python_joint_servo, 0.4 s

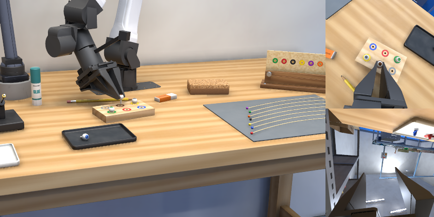R joints 0 -49 169 -20 86 -19, 356 -301 122, 98 8 -18, -13 94 -31, 75. L joints 68 -17 151 44 126 -93, 250 197 46, 56 21 -80, 34 -94 0, 13. Camera 1416 -319 421, -84 46 -31, 47 88 2
right.servo_j([0.002, -0.851, 2.951, -0.345, 1.495, -0.335])
right.gripper.move(0.075)
left.servo_j([1.179, -0.296, 2.635, 0.776, 2.206, -1.622])
left.gripper.move(0.013)

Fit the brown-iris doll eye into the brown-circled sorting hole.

left.servo_j([1.184, -0.277, 2.628, 0.773, 2.206, -1.614])
left.gripper.move(0.010)
